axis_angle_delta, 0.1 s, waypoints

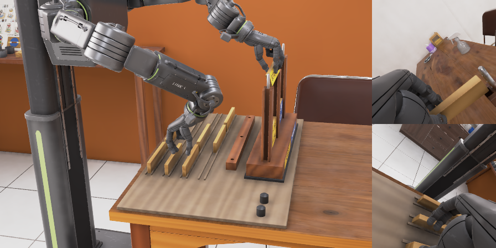R 410 -215 861, 6 0 -100, -95 31 -6, 31, tips 13 18 104, 20 61 106, 5 61 105, -8 34 55, -18 33 50. L 636 -64 1062, 27 1 -96, -96 -5 -27, 6, tips 13 -27 105, 21 -45 106, 5 -46 105, -8 -36 47, -18 -35 43. Base. Camera 828 -1475 1479, -28 88 -38, 96 29 -3

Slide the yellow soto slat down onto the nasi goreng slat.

right position: 0.0 0.0 -0.1; rotation: 0.52 0.49 -0.70 0.5; gripper: 3.1; thumb: 0.0 0.0 0.0; index: 0.0 0.0 0.0; middle: 0.0 0.0 0.0; ring: 0.0 0.0 0.0; little: 0.0 0.0 0.0
left position: -0.6 0.0 -0.2; rotation: -0.09 -0.09 -0.99 0.2; gripper: 0.0; thumb: 0.2 -1.7 -0.6; index: -0.2 1.0 -0.3; middle: -0.1 0.7 -0.3; ring: 0.0 0.1 0.0; little: 0.1 0.1 0.1
base: 0.0 0.0 0.0
